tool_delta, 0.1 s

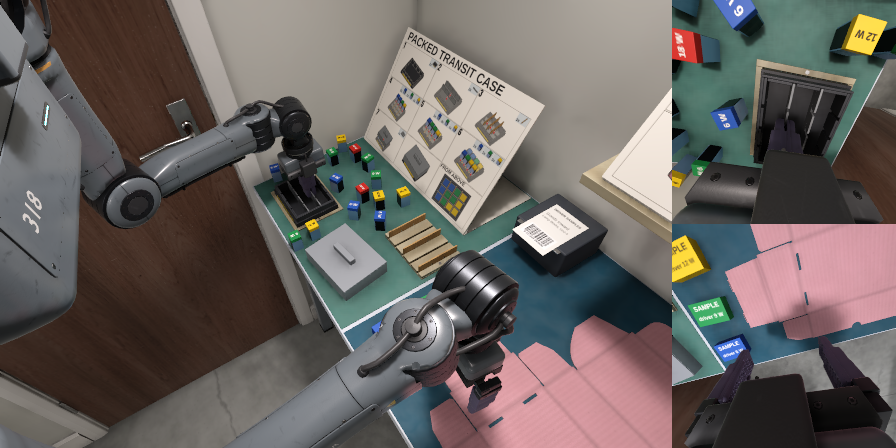R 94 605 235, 0 100 0, 37 0 -93, 94. L -159 707 735, 0 100 0, -88 0 -47, 2. Base. Camera 739, -10 75 65, 99 13 0

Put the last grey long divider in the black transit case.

L500500500500500500512 B500500500
